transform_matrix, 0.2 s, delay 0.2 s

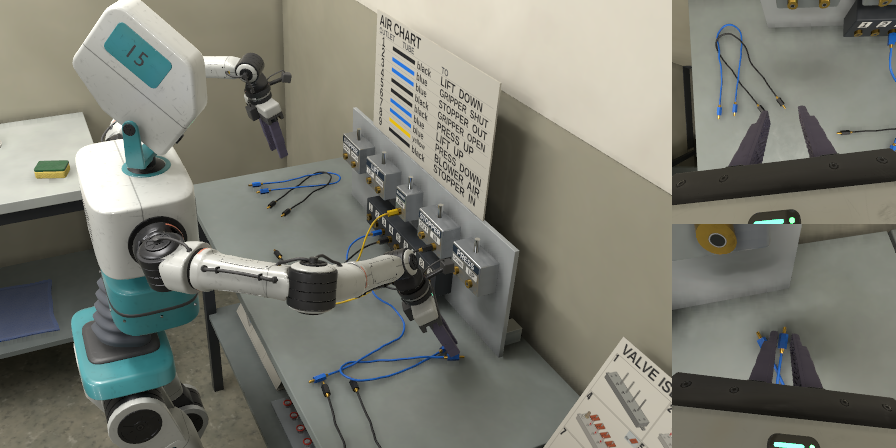R 630 -373 891, 47 -17 -87, -35 -94 -1, 21. L 479 351 1079, 27 4 -96, 14 -99 0, 45. Base. Camera -124 -1472 2010, 34 78 -52, 92 -39 1
right matrix: 0.810 -0.351 0.470 0.630 -0.306 -0.936 -0.171 -0.373 0.500 -0.005 -0.866 0.891; gripper: 0.021
left matrix: 0.952 0.138 0.274 0.479 0.132 -0.990 0.038 0.351 0.276 0.000 -0.961 1.079; gripper: 0.045
base: 0.000 0.000 0.000

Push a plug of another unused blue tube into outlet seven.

right matrix: 0.807 -0.359 0.469 0.629 -0.313 -0.933 -0.175 -0.374 0.500 -0.005 -0.866 0.872
